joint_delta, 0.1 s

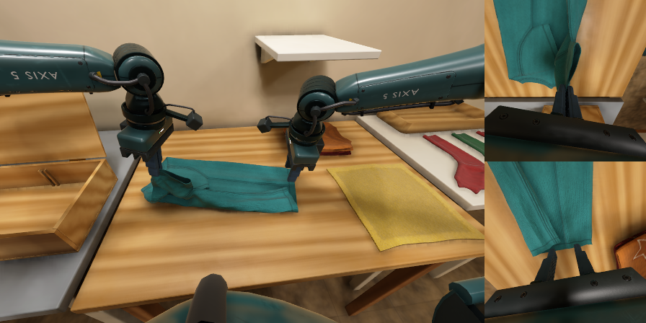R joints 124 43 -124 114 -81 68 -16, 447 -186 857, 18 -1 -98, 97 -16 18, 34. L joints 118 30 -109 102 -73 90 -39, 444 138 907, 4 17 -98, -96 27 1, 3. Torso joints 250. Base. Head -8 40. Camera 113 -12 1187, 76 -11 -64, -14 -99 0

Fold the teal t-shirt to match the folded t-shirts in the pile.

R501500501500501501500500 L518468488499494524515501 B500500500 E500501
